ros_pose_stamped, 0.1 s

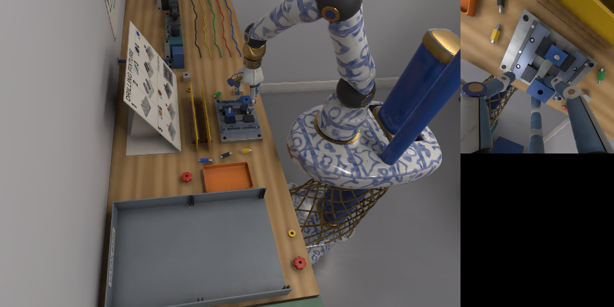R 341 -174 115, 1 7 -100, 1 -100 -7, 47, tips 0 -49 147, 22 10 153, -20 9 151. Base. Camera 607 651 910, -16 -59 -79, -98 17 7
pose: {position: {x: 0.3407, y: -0.1739, z: 0.1153}, orientation: {x: -0.999, y: -0.004, z: -0.004, w: 0.036}}
gripper: {position: 0.0470}
thumb: {thumb_x: 0.0000, thumb_y: -0.0487, thumb_z: 0.1468}
index: {index_x: 0.0215, index_y: 0.0104, index_z: 0.1526}
middle: {middle_x: -0.0201, middle_y: 0.0086, middle_z: 0.1514}
base: {forward: 0.0000, left: 0.0000, turn_left: 0.000}

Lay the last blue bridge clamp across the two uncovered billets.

pose: {position: {x: 0.3354, y: -0.1775, z: 0.1111}, orientation: {x: -0.999, y: 0.005, z: 0.000, w: 0.037}}
gripper: {position: 0.0321}
thumb: {thumb_x: 0.0000, thumb_y: -0.0483, thumb_z: 0.1465}
index: {index_x: 0.0118, index_y: 0.0082, index_z: 0.1499}
middle: {middle_x: -0.0107, middle_y: 0.0070, middle_z: 0.1487}
